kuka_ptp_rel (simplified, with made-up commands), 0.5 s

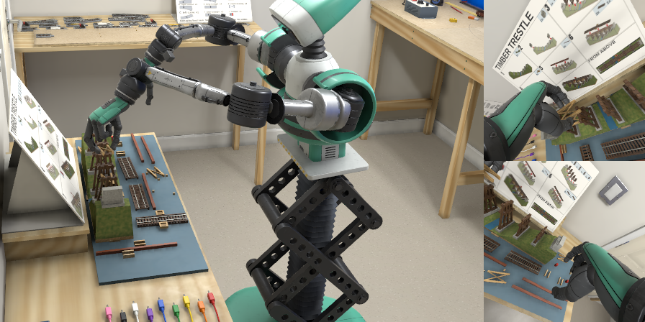R joints 99 67 -83 118 67 -75 54, 505 -229 201, 0 1 -100, 100 -1 0, 39, tips 15 10 125, 15 84 125, 6 44 74, -10 40 66, -22 39 60. L joints 109 20 -98 75 67 -79 63, 630 67 201, -2 14 -99, -99 -12 0, 27, tips 15 -27 124, 24 -69 125, 6 -68 125, -10 -41 60, -22 -40 54. Torso joints 272. Base. Camera 777 1657 981, -28 -84 -46, -96 29 6

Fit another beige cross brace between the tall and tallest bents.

R: PTP_REL {A1 -0.09, A2 0.17, A3 -0.05, A4 0.13, A5 -0.06, A6 0.12, A7 0.02}
R: GRIP(39.4)
L: PTP_REL {A1 -2.15, A2 -2.01, A3 -0.84, A4 -0.13, A5 -1.20, A6 3.54, A7 -2.22}
L: GRIP(12.0)
